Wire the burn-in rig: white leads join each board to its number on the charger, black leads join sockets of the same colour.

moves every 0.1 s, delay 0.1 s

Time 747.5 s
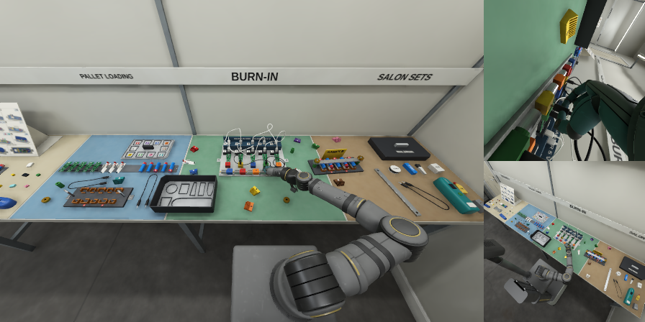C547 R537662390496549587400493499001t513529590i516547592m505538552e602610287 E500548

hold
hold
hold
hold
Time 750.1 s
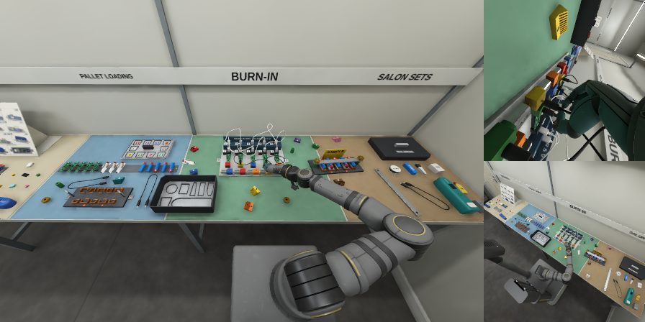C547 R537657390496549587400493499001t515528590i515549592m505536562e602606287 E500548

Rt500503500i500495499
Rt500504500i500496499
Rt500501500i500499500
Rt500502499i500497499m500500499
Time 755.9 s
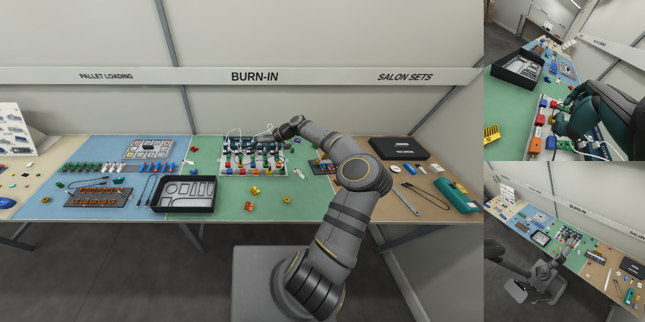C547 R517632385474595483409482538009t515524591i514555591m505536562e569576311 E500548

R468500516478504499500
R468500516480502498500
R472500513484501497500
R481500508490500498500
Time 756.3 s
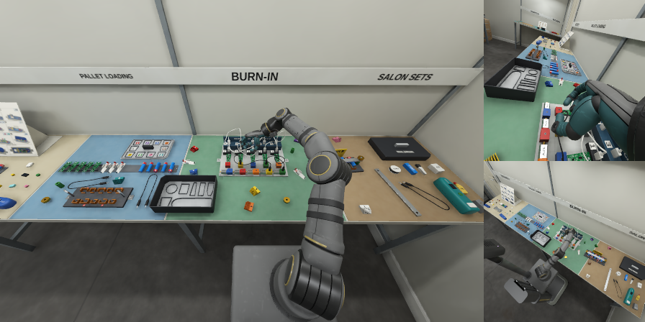C547 R506631390474587459411495545009t515524591i514555591m505536562e556586323 E500548

hold
hold
hold
hold
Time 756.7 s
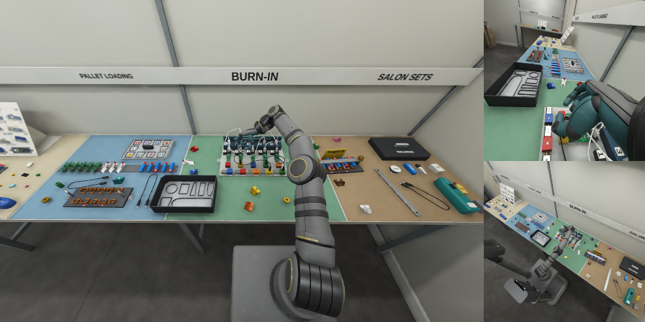C547 R501631392475584451411500546009t515524591i514555591m505536562e548593327 E500548

hold
hold
hold
R501499500
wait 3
B501503503
B503510514
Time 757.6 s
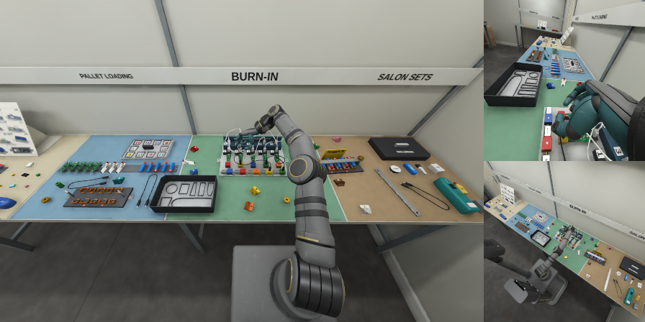C547 R502631392475584451411500546009t515524591i514555591m505536562e548593327 E500548

B505521528
B507533543
B509543555
B511551566
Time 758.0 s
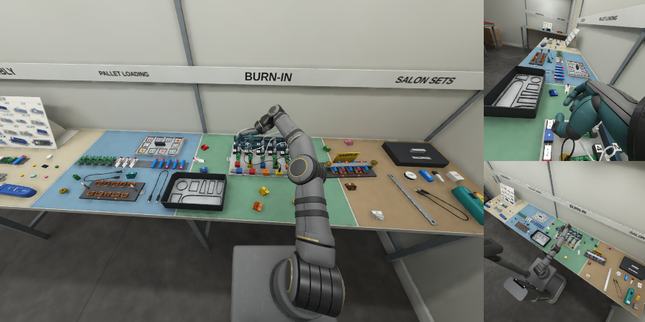C547 R501631392475584452411500546009t515524591i514555591m505536562e547593327 E500548

B512555572
B512558575
B512557575
B511554571
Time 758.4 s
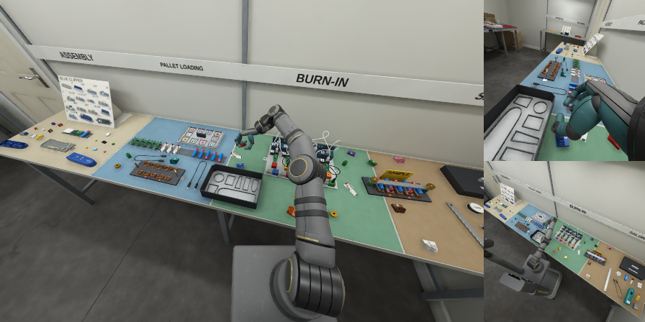C547 R501631392475584451411500546009t515524591i514555591m505536562e548593327 E500548

B510549564
B509541554
B507531541
B505520526
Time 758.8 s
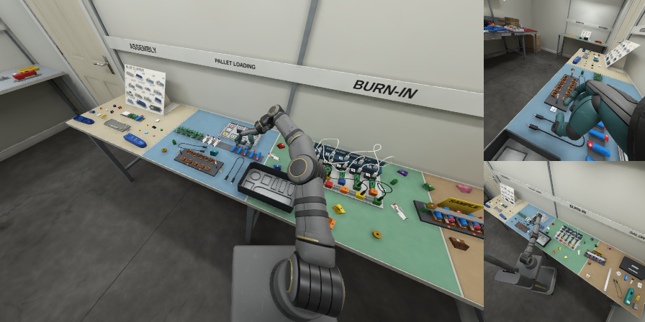C547 R502631392476584451411500545009t515524591i514555591m505536562e549593327 E500548

B502509512
hold
hold
hold
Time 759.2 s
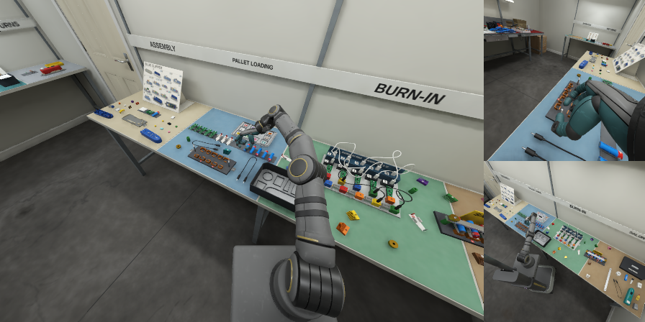C547 R502631392475584451411500546009t515524591i514555591m505536562e549593327 E500548

hold
hold
hold
R500507500
R500517499
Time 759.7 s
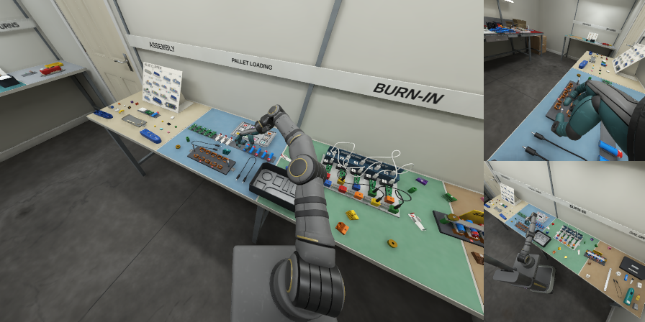C547 R502631392475584451411500546009t515524591i514555591m505536562e548593327 E500548

R500528498
R499536498
R499542498
R499546499
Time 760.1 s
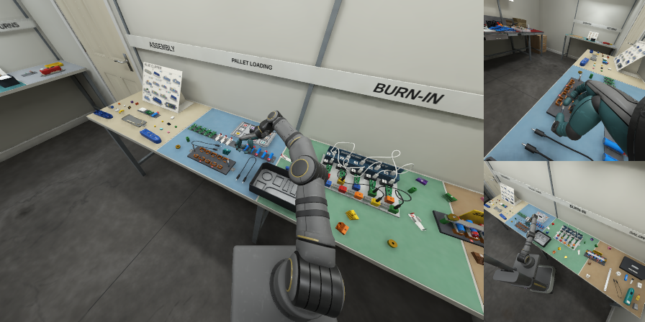C547 R501640391475584451411500545009t515524591i514555591m505536562e550595328 E500548

R499541499500499500500
R499535499
R499525499
R500517499
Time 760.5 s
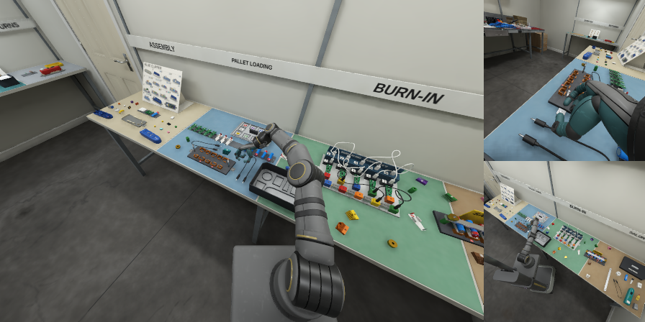C547 R501655391476584451411500545009t515524591i514555591m505536562e550601329 E500548

R500509500
hold
R500501500
hold
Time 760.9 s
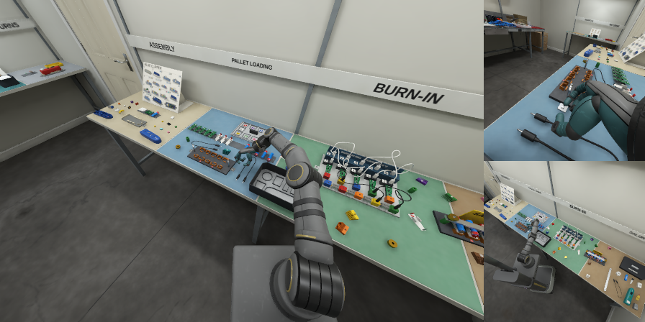C547 R500659391476584451411500545009t515524591i514555591m505536562e550604329 E500548

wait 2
R497506496499495497500
R494513491498489493500
R490520486496485490500
R490523484496485490500
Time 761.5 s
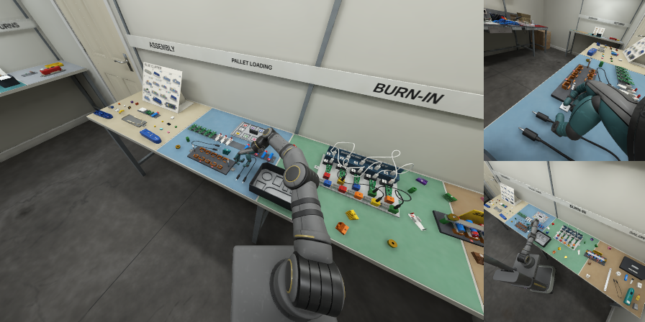C547 R500661390481584449408503540009t515524591i514555591m505536562e546606330 E500548

R492525484497490493500
R495525486
R498521489
R500515493
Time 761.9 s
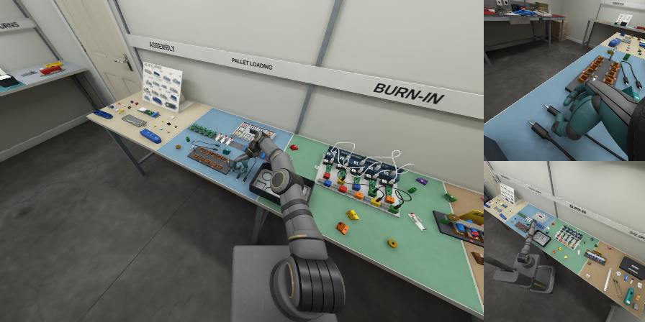C547 R497670384496583444405514527009t515524591i514555591m505536562e539613330 E500548

R500508497
hold
hold
Ri500500501
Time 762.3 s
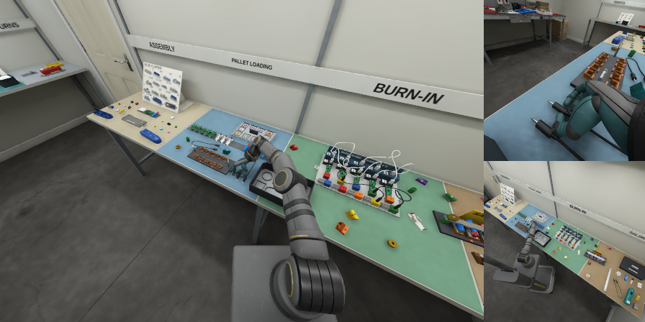C547 R497674382496583444405513527009t515524591i515554591m505536562e541612331 E500548

hold
Rt500503500i500498501
R500501498501501503500t500505500i500496501
R500501497502502505500
R501501497502502505500i500495500
R501500498501501503500i501495500
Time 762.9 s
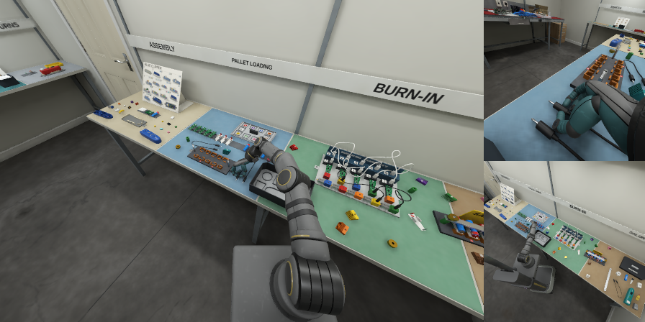C547 R496674382492584446405509528003t515528591i515551592m505536562e543610330 E500548

Rt500498500i500499500
Rt501503497i501496497m500500499
Rt501509494i501491494m500500497
Rt501507496i501493496
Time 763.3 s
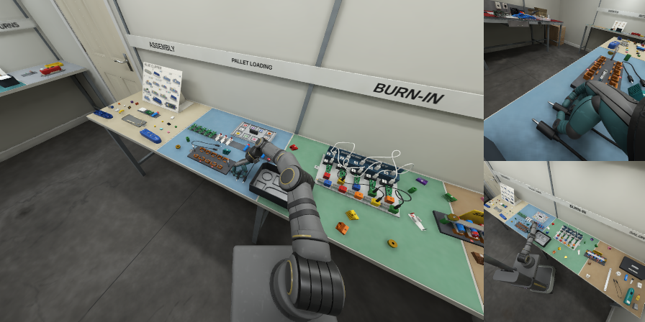C547 R496674382491584446405508529002t515528590i515549591m505536562e545609330 E500548

Rt501505498i501494498m500500497
R500498500m500500497
R500489500
R501479500m500500497
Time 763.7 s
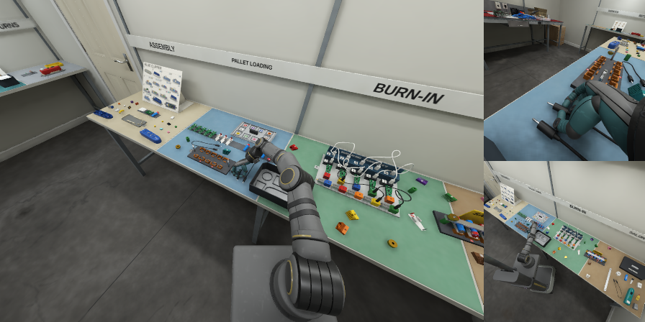C547 R496674382491584446405508529001t515529589i515548591m506536558e545609330 E500548

R501464500501500501500
R502454500501500502500
R502444501504500505500m500500498
R503440501506500508500
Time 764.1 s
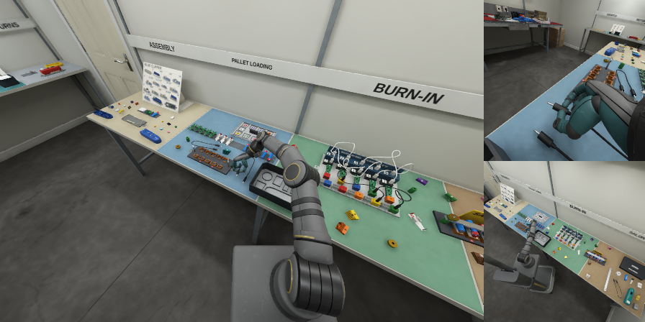C547 R496661382489584447404506529001t515528590i515548591m506536555e547602329 E500548

R503437502508500509500
R503437501508500509500m500501499
R503436501509500508500
R503437501509499507500
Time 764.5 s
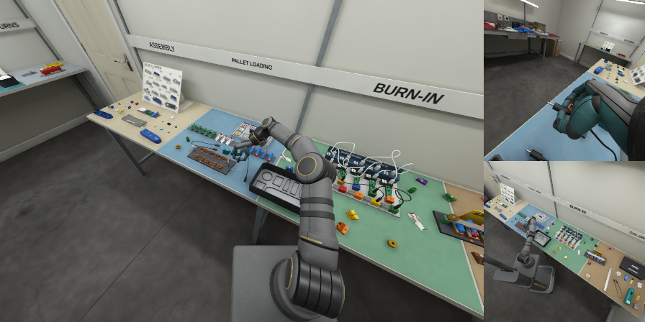C547 R497639383480587456405493529001t515528590i515548591m506537554e553589325 E500548

R503436501509498506500
R503437502509497505500
R503437500510497504500
R503437499510497503500
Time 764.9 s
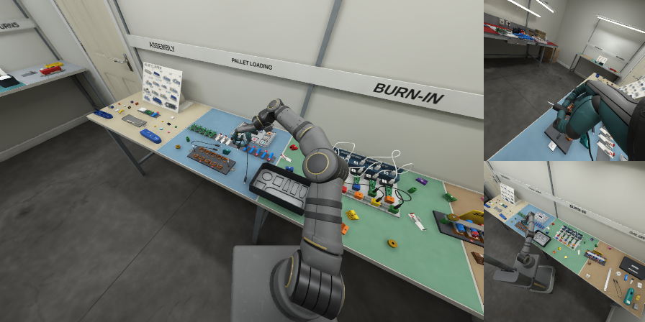C547 R498617384475591466405483525001t515528590i515548591m506537553e554580321 E500548

R502437493510497502500t500506498i501494497
R502438488509496501500t501508497i502492496
R503440482508496499500t501509496i502491495
R504441478508496498500t501511495i502490494
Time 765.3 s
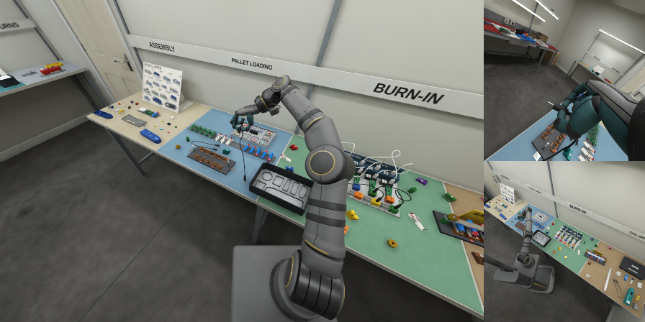C547 R498595381474594476404479519001t515529590i516548591m506537553e553573316 E500548

R506443474507496497500t501512494i501488492
R511446471507496497500t502513493i501487491
R522455470507495495500
R534467470508494493500t503515492i502486491
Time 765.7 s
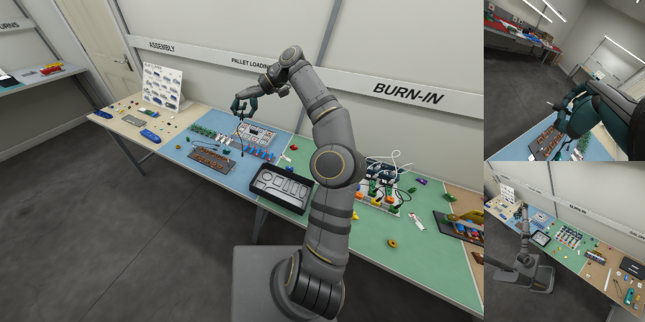C547 R501575372479596484403481512001t514529590i517548591m506537553e552565310 E500548

R541482466507494491500e516479467
R542494461505494490500e516476457
R538501457503495490500
R531503457501496491500
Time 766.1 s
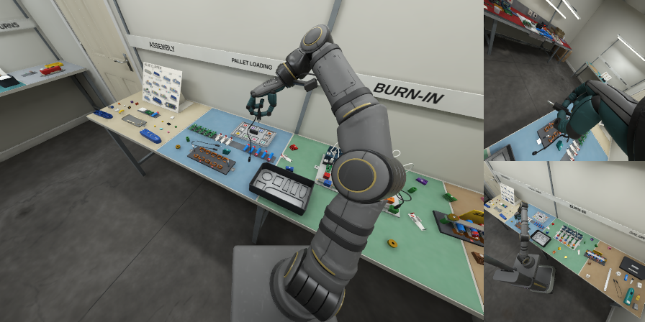C547 R515568360490599491401491504001t515529590i515548591m506537553e556557298 E500548

R524503463500497493500
R518503471499498495500
R511502483499498497500
hold
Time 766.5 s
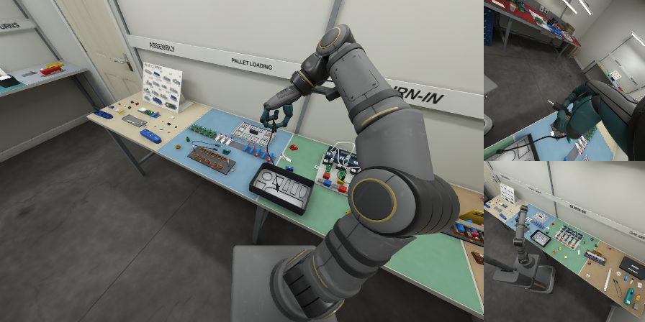C547 R524570348499600492400499501001t515529590i515548591m506537553e554550282 E500548

Rt502511495i502489494m500501499
Rt501506498i501493497
hold
Ri500493496
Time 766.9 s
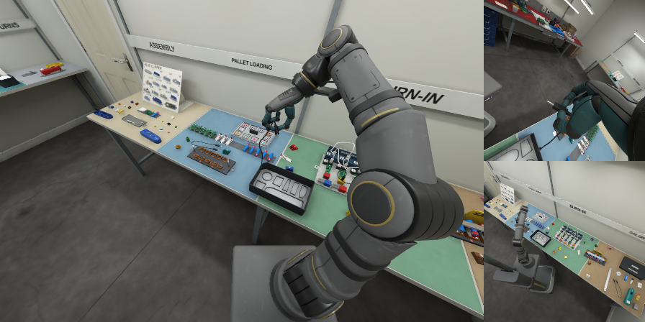C547 R524570347500600491400500500001t515529590i516547592m506538552e552549280 E500548

hold
hold
hold
hold
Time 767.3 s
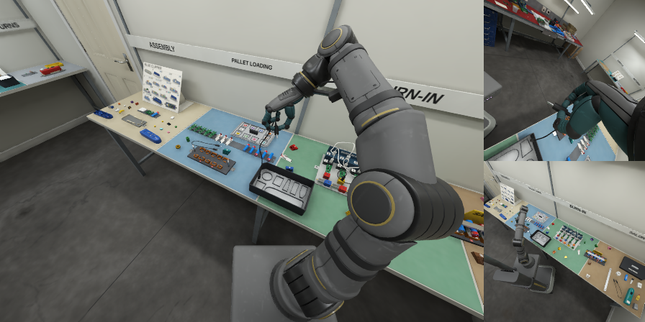C547 R524570347500600491400500500002t515528590i515547592m506538552e552549280 E500548

hold
hold
hold
hold
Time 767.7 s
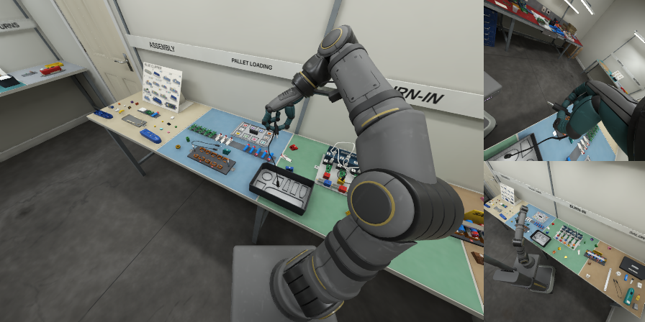C547 R524570347500600491400500500002t515528590i515547592m506538552e552549280 E500548

hold
hold
hold
hold
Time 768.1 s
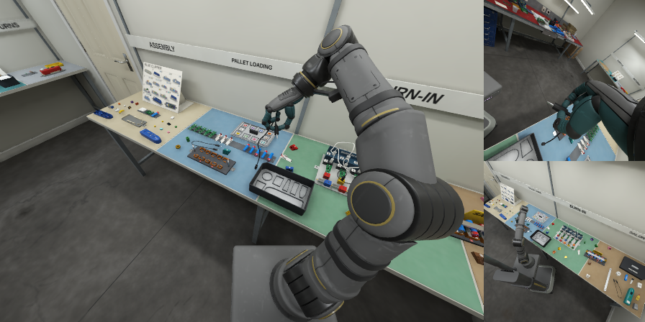C547 R524570347500600491400500500002t515528590i515547592m506538552e552549280 E500548

hold
hold
hold
hold
